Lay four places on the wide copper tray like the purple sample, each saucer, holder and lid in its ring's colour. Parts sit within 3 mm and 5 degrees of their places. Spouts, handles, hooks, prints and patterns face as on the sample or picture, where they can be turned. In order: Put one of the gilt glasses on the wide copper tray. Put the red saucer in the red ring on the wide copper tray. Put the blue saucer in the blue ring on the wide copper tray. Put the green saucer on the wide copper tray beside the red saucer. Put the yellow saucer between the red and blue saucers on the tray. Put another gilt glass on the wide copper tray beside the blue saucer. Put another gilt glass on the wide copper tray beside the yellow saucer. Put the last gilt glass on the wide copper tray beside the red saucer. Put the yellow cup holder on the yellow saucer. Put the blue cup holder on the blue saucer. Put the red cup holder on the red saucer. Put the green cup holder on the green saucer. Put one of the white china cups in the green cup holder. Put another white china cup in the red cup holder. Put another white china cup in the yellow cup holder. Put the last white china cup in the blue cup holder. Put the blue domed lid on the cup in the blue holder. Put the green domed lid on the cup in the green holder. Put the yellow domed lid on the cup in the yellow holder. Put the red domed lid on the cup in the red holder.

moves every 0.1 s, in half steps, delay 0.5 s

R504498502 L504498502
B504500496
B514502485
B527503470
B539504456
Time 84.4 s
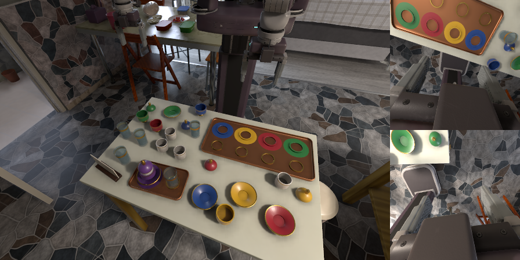C548 R429586462499600500402499520094e471475482 L553585383500600499402500520094e576482430

B547504447
B553504440
B556504437
B554504439
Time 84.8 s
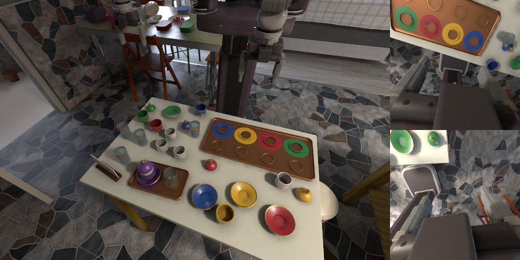C548 R428585463499600499403499523094e470475481 L549584381500600499403500523094e575482427

B549504445
B540504454
B529503467
R505496507 B516502481
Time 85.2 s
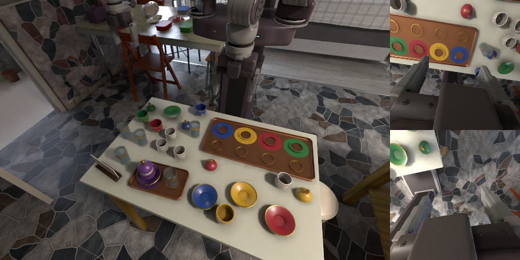C548 R419586463499600500408499539094e465475476 L525585361500600499408500539094e559482406

hold
hold
R505496503
hold
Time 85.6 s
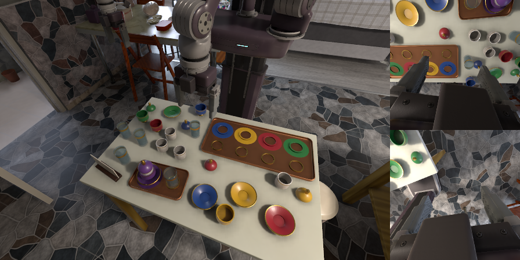C548 R410586465500600500415499553094e458475471 L499586349500600500415500553094e539481386

hold
hold
hold
hold
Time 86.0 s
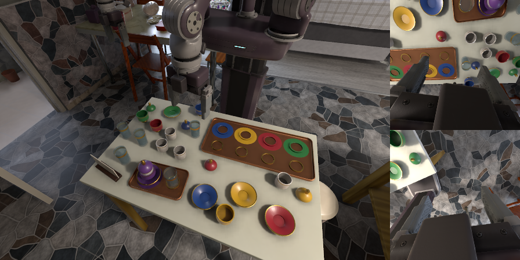C548 R410586467499600500417499555094e457475471 L496585349500600499416500555094e535481383

hold
hold
L502516514500504500500
L504536531501508498500
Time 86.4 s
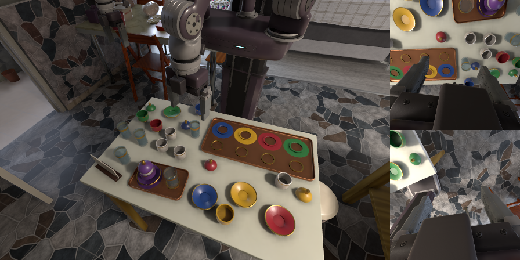C548 R410586466499600500417499555094e456475470 L496585348500600499416500555094e535482383

L504554549500512500500
L506570564500514500500
L505576570500516500500
L505578570502518501500
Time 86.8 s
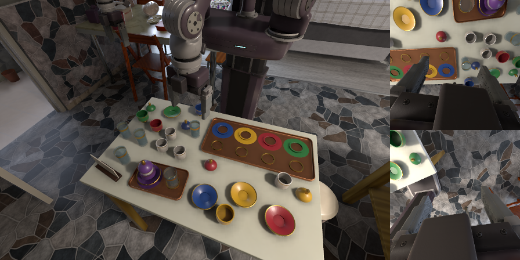C548 R410586467499600500417499555094e456475470 L496585348499600499417500555094e535481383

L505580570501518503500
L506580568499518502500
L507580566500516500500
L505576561502516501500
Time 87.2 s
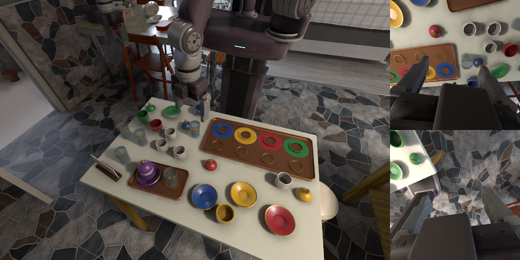C548 R410586467499600500417499555094e456475470 L496599360501600499422501563094e530485384

L502562544501512503500
L502546526499508502500
L503522511
hold
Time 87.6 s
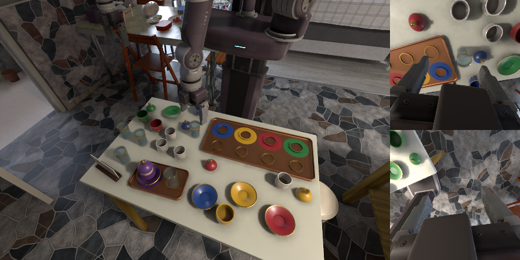C548 R410586466499600500417499555094e456475470 L497618375501600499432501573094e521494388

hold
L502498501
hold
hold
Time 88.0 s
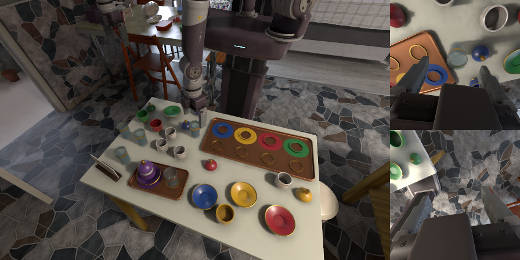C548 R410586467499600500417499555094e456475470 L497630384501600499438501578094e513505391

hold
L504498500
hold
hold
L502498501500502500500
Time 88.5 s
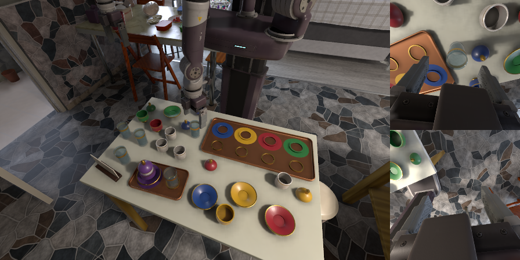C548 R410586467499600500417499555094e456475470 L497630384500600499438500578094e513506392

hold
L501510503500500500471
L499532506
L499544506
L501542503
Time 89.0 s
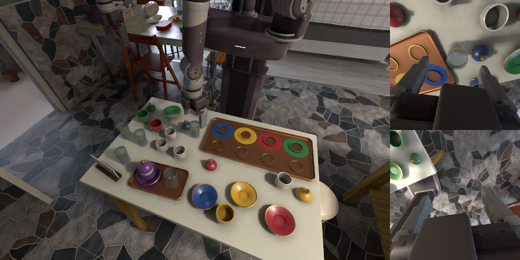C548 R410586467499600500417499555094e456475470 L497630384500600500438500578094e513506392

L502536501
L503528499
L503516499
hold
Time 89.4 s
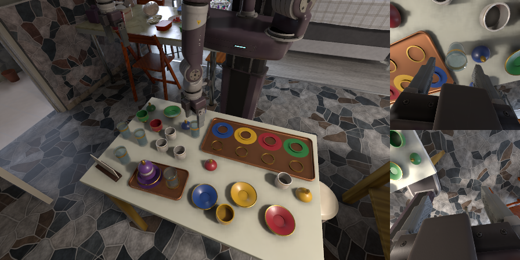C548 R410586467499600500417499555094e456475470 L497632384500600500438501578071e512509392

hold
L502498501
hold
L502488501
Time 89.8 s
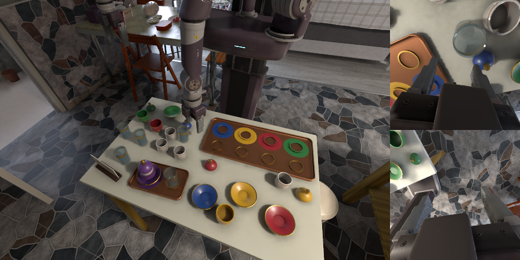C548 R410586466499600500417499555094e456475470 L496642385501600500438501578065e510517391

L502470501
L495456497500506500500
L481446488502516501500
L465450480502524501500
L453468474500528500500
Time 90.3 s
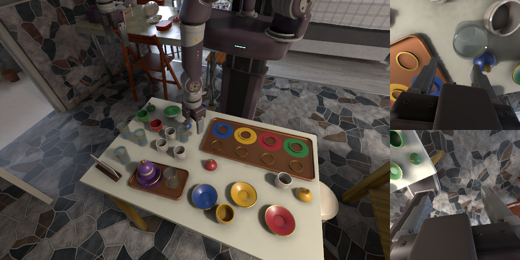C548 R410586467499600500417499555094e456475470 L496643385500600500438501578065e510518391

L450488475500526500500
L468508484500518500500
L487514491500512500500
hold
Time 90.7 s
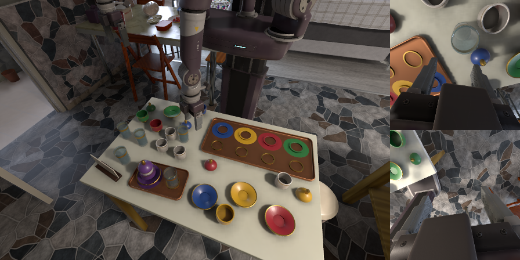C548 R410586467499600500417499555094e456475470 L494634383500600500443500582065e512510391

L502500501
hold
hold
L502518501
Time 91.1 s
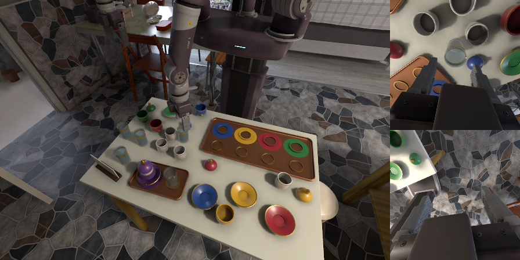C548 R410586466499600500417499555094e456475470 L484631378500600500458500591065e511511391

L502538501
L502538501
L502530501
L502524501
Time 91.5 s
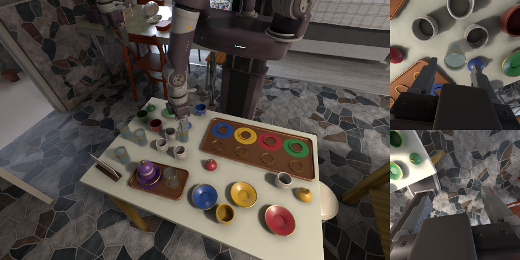C548 R410586467499600500417499555094e456475470 L484632378500600500461500592065e510512390

L502518501
L503510499
hold
hold
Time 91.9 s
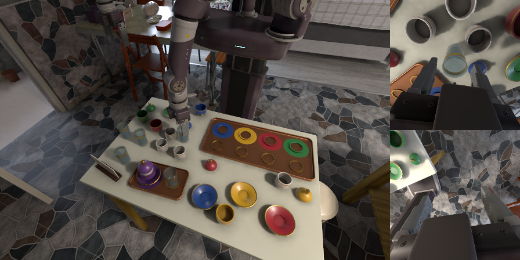C548 R410586466499600500417499555094e456475470 L484639378500600500461500592065e509518390

hold
L504498502500500500471
hold
L502498501
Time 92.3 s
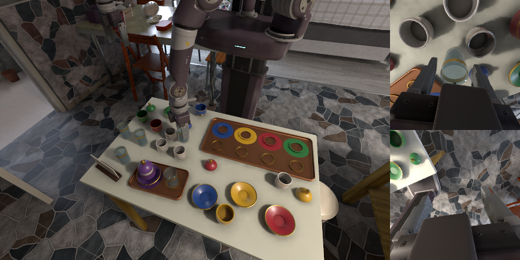C548 R410586467499600500417499555094e456475470 L483643378500600500461500592065e508522390

hold
hold
hold
L504478500499496502500
L507454499499490502500
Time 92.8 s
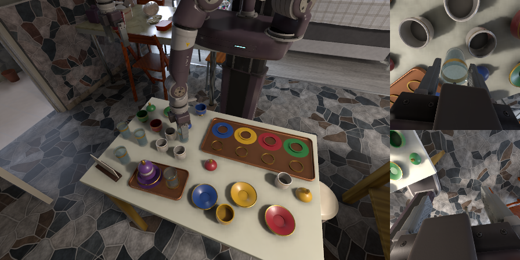C548 R410586467499600500417499555094e456475470 L484643378500600500461500592046e508522390

L519432494500484500500
L537420490501476498500
L561428482501472498500
L583444475500470500500
L594464470500470500500
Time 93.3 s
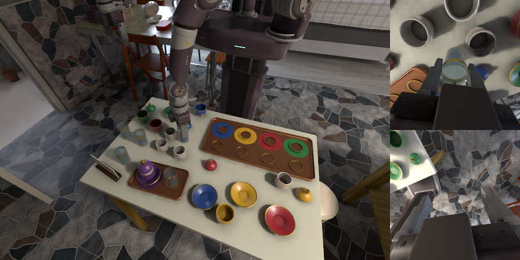C548 R410586466499600500417499555094e456475470 L484642378500600500460500591046e509520390

L599480470501470498500
L603492470501470498500
L603496470499470497500
L603498470499470497500
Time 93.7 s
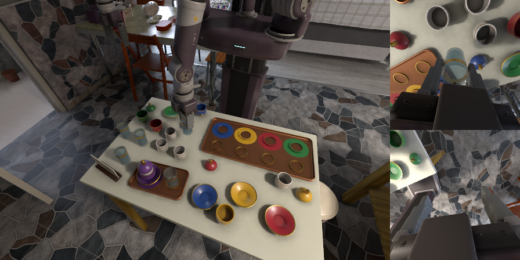C548 R410586467499600500417499555094e456475470 L491626376500600500445500584046e515505388

L603500470501470498500
L601498469500470500500
Re500498500 L601498469500470500500e581498465
L601498469500470500500
